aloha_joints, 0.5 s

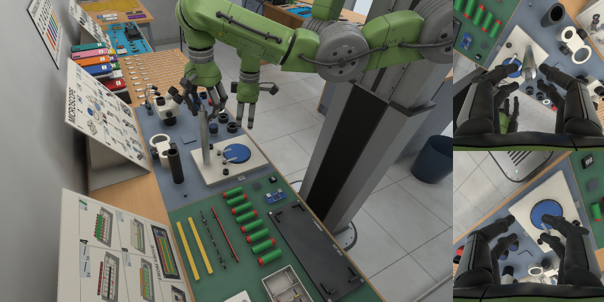R joints -14 -37 36 104 134 129 91, 319 -140 129, 2 0 -100, 55 84 1, 42, tips 19 -29 147, 18 29 147, -18 29 146, -18 -29 147. L joints -39 12 45 51 128 138 -65, 467 -115 227, 0 0 -100, 62 -78 -1, 34, tips 19 25 147, 18 -25 147, -18 -25 146, -18 24 147. Torso joints 843. Base. Camera 649 419 614, -30 -65 -70, -91 42 0
[-0.680, 0.207, 0.787, 0.883, 2.227, 2.405, -1.132, 0.27, 0.019, 0.025, 0.147, 0.018, -0.025, 0.147, -0.018, -0.025, 0.146, -0.018, 0.024, 0.147, -0.243, -0.638, 0.629, 1.819, 2.334, 2.243, 1.586, 0.34, 0.019, -0.029, 0.147, 0.018, 0.029, 0.147, -0.018, 0.029, 0.146, -0.018, -0.029, 0.147, 0.843, 0.000, 0.000, 0.000]

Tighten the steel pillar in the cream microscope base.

[-0.669, 0.366, 0.535, 1.002, 2.191, 2.450, 0.013, 0.27, 0.019, 0.025, 0.147, 0.018, -0.025, 0.147, -0.018, -0.025, 0.146, -0.018, 0.023, 0.147, -0.243, -0.639, 0.629, 1.819, 2.334, 2.243, 1.585, 0.33, 0.019, -0.029, 0.147, 0.018, 0.029, 0.146, -0.018, 0.029, 0.146, -0.018, -0.029, 0.147, 0.843, 0.000, 0.000, 0.000]
